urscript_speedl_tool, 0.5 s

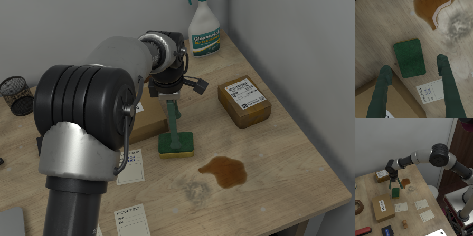R -77 763 625, 0 100 0, 0 0 -100, 84. Camera 862, -7 75 65, 100 9 0

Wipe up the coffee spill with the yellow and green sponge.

speedl(in_tool([0.000, -0.001, 0.009, 0.00, 0.00, 0.00]), a=5)
rq_move(32)
